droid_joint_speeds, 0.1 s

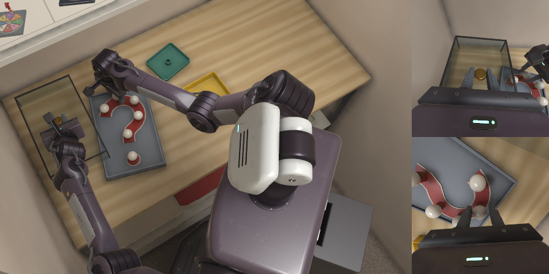R joints 31 6 10 50 6 -82 90, 586 -342 57, -1 -1 -100, 95 -32 0, 39. L joints 46 -1 -58 50 -17 -21 -139, 674 -152 175, 60 -55 -58, -67 -74 0, 27. Torso joints 902. Base. Camera 114 255 1406, 9 -38 -92, -94 -34 4

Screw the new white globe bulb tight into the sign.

[0.02, 0.14, -0.01, -0.09, -0.96, 0.03, -1.17, 0.64, 0.00, 0.00, 0.00, -0.01, 0.00, 0.00, 0.00, 1.00, 0.000, 0.000, 0.000, 0.00]
